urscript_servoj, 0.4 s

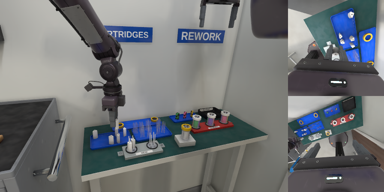R joints 153 -5 -137 100 -25 54 -160, 443 30 496, 0 0 -100, 0 -100 0, 110. L joints 44 80 -81 97 -54 -12 3, 348 438 122, 0 0 -100, 98 -18 0, 20. Torso joints 923. Base. Camera -216 367 439, 94 -8 -34, -8 -100 2
servoj([2.6772, -0.0866, -2.3888, 1.7408, -0.4445, 0.9493, -2.7896]) # right
rq_move(0) # right
servoj([0.7712, 1.3877, -1.4144, 1.6934, -0.9501, -0.2069, 0.0474]) # left
rq_move(208) # left
set_torso([0.923])
set_base([0.000, 0.000, 0.0000])

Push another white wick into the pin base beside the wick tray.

servoj([2.6763, -0.0884, -2.3883, 1.7390, -0.4447, 0.9496, -2.7890]) # right
servoj([0.8109, 1.3577, -1.5268, 1.8053, -0.9082, -0.2984, -0.2027]) # left
rq_move(213) # left
set_base([0.000, 0.000, 0.0003])
